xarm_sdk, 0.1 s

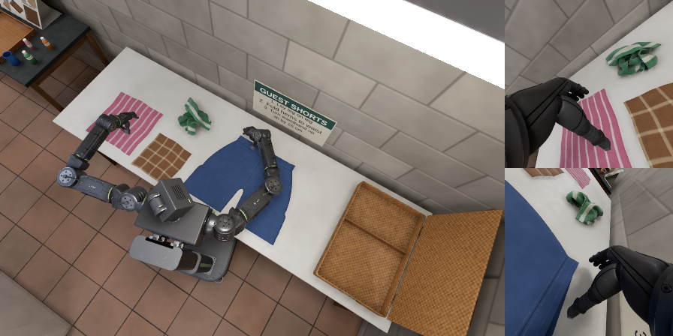R 649 -149 101, 10 -6 -99, 44 90 -1, 81, tips 13 -10 103, 18 89 104, 3 90 105, -11 90 102, -24 88 86. L 460 461 243, 0 0 -100, -100 0 0, 81, tips 13 10 103, 18 -89 104, 3 -90 105, -11 -90 102, -24 -88 86. Base. Camera -55 -340 1583, 33 8 -94, 30 -95 3
right.set_servo_cartesian([648.6, -149.3, 101.1, -179.4, 7.0, 154.0])
right.set_gripper_position(850)
right.move_thumb(12.6, -10.4, 103.3)
right.move_index(17.7, 89.0, 104.3)
right.move_middle(3.3, 89.6, 105.3)
right.move_ring(-10.5, 89.9, 102.2)
right.move_little(-23.7, 87.9, 85.7)
left.set_servo_cartesian([460.1, 461.4, 242.5, -180.0, 0.0, -90.0])
left.set_gripper_position(850)
left.move_thumb(12.7, 10.3, 103.3)
left.move_index(17.7, -89.0, 104.3)
left.move_middle(3.4, -89.5, 105.2)
left.move_ring(-10.5, -90.1, 102.1)
left.move_little(-23.7, -87.9, 85.7)
base.move(0.0, 0.0, 0.0)

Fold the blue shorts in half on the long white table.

right.set_servo_cartesian([654.3, -109.9, 118.4, -179.9, 9.4, 164.0])
right.move_thumb(12.5, -10.3, 103.3)
left.set_servo_cartesian([460.1, 461.4, 242.5, -179.9, 0.0, -90.0])
